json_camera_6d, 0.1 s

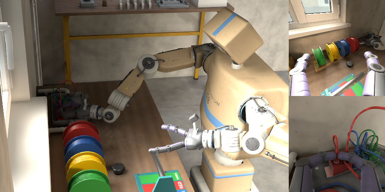R -372 54 1994, -98 -9 18, 21 -48 85, 2, tips 0 -9 129, 0 9 130. L 49 139 1479, -94 2 34, 30 -45 84, 126, tips 0 75 146, 0 -74 147. Base. Camera 1090, 4 -87 -49
{"right": {"position": [-0.372, 0.054, 1.994], "rotation": [-0.007, -0.873, -0.488, 0.205, -0.479, 0.854], "gripper": 0.002, "thumb": [0.000, -0.009, 0.129], "index": [0.000, 0.009, 0.130]}, "left": {"position": [0.049, 0.139, 1.479], "rotation": [-0.166, -0.895, -0.413, 0.300, -0.445, 0.844], "gripper": 0.126, "thumb": [0.000, 0.075, 0.146], "index": [0.000, -0.074, 0.147]}, "base": [0.000, 0.000, 0.000]}

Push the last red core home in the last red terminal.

{"right": {"position": [-0.372, 0.053, 1.994], "rotation": [-0.006, -0.873, -0.487, 0.206, -0.478, 0.854], "gripper": 0.000, "thumb": [0.000, -0.001, 0.123], "index": [0.000, -0.006, 0.119]}, "left": {"position": [0.050, 0.139, 1.479], "rotation": [-0.167, -0.895, -0.413, 0.300, -0.445, 0.844], "gripper": 0.126, "thumb": [0.000, 0.075, 0.146], "index": [0.000, -0.074, 0.147]}, "base": [0.000, 0.000, 0.000]}
